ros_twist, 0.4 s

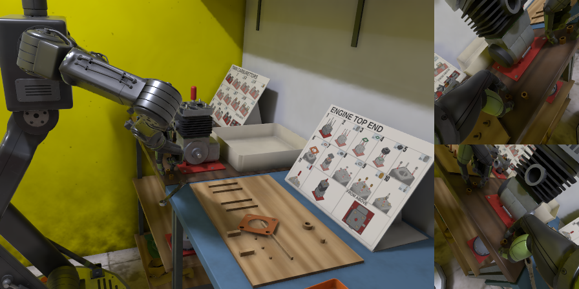R 386 -68 17, 4 10 -99, 87 48 9, 14, tips 15 26 125, 15 65 126, 7 44 74, -10 41 66, -22 40 59. L 418 143 17, 5 -10 -99, -88 46 -9, 9, tips 14 -31 124, 15 -65 125, 7 -45 62, -10 -43 56, -22 -42 51. Base. Camera 112 -1225 559, 34 87 -35, 94 -35 4

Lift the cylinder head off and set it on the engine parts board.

right_twist: {linear: {x: -0.012, y: -0.037, z: 0.165}, angular: {x: 0.00, y: 0.00, z: 0.00}}
right_gripper: {position: 0.011}
right_thumb: {thumb_x: 0.002, thumb_y: 0.015, thumb_z: -0.002}
right_index: {index_x: 0.000, index_y: 0.000, index_z: 0.000}
right_middle: {middle_x: 0.000, middle_y: 0.000, middle_z: 0.000}
right_ring: {ring_x: 0.000, ring_y: 0.000, ring_z: 0.000}
right_little: {little_x: 0.000, little_y: 0.000, little_z: 0.000}
left_twist: {linear: {x: 0.000, y: 0.000, z: 0.176}, angular: {x: 0.00, y: 0.00, z: 0.00}}
left_gripper: {position: 0.009}
left_thumb: {thumb_x: 0.000, thumb_y: 0.000, thumb_z: 0.000}
left_index: {index_x: 0.000, index_y: 0.000, index_z: 0.000}
left_middle: {middle_x: 0.000, middle_y: 0.003, middle_z: 0.016}
left_ring: {ring_x: 0.001, ring_y: 0.004, ring_z: 0.014}
left_little: {little_x: 0.000, little_y: 0.005, little_z: 0.010}
cmd_vel: {linear: {x: 0.000, y: 0.000}, angular: {z: 0.000}}
